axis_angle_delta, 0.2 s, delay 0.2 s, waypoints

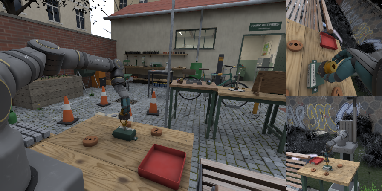R 525 6 136, 1 0 -100, -70 -72 -1, 47, tips 12 10 104, 18 69 106, 3 69 105. Base. Camera -1 -298 361, 90 36 -25, 38 -92 2

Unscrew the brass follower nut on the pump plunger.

position: -0.1 0.0 0.1; rotation: 0.02 0.01 -1.00 34.4; gripper: 4.9; thumb: 0.0 0.0 0.0; index: 0.0 0.0 0.0; middle: 0.0 0.0 0.0
base: 0.0 0.0 0.0
